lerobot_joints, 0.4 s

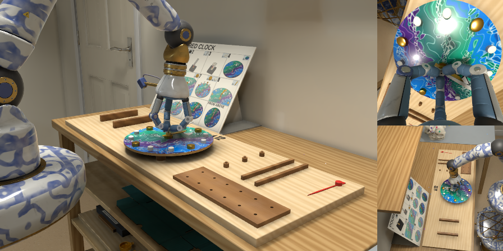R joints -15 28 -17 107 10 55 -10, 467 21 66, -15 1 -99, 99 6 -15, 8, tips 0 -10 132, 13 6 132, -11 7 132. Torso joints 491. Base. Camera -52 -783 355, 57 78 -28, 81 -59 -1
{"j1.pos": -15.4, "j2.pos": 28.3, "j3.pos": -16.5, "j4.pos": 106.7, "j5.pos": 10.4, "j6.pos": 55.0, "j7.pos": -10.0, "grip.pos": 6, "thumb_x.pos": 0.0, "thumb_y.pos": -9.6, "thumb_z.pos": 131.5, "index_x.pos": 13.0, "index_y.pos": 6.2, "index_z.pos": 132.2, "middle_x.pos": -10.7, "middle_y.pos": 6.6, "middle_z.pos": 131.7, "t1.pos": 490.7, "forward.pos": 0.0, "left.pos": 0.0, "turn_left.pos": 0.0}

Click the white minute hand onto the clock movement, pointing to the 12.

{"j1.pos": -15.3, "j2.pos": 28.5, "j3.pos": -16.5, "j4.pos": 107.0, "j5.pos": 10.5, "j6.pos": 54.6, "j7.pos": -10.1, "grip.pos": 0, "thumb_x.pos": 0.0, "thumb_y.pos": -3.5, "thumb_z.pos": 128.5, "index_x.pos": -5.0, "index_y.pos": 2.1, "index_z.pos": 119.2, "middle_x.pos": 2.9, "middle_y.pos": 1.4, "middle_z.pos": 121.7, "t1.pos": 490.3, "forward.pos": 0.0, "left.pos": 0.1, "turn_left.pos": 0.0}
